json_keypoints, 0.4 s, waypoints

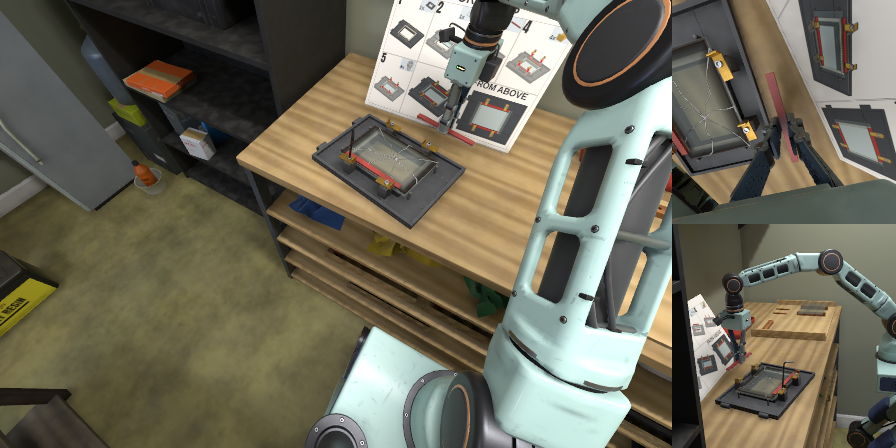R 606 220 952, -1 0 -100, 97 -23 -1, 12. Base. Head 30 58. Camera -20 169 1393, 46 27 -85, 51 -86 0
{"arm": {"points": [607.0, 220.1, 1072.3, 589.8, 223.3, 952.4, 621.2, 216.0, 952.1]}, "base": [0.0, 0.0, 0.000], "head": [0.530, 1.014]}

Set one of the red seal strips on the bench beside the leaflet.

{"arm": {"points": [610.0, 216.5, 1024.9, 599.9, 217.8, 904.9, 619.4, 213.3, 904.9]}, "base": [0.0, -0.1, 0.000]}
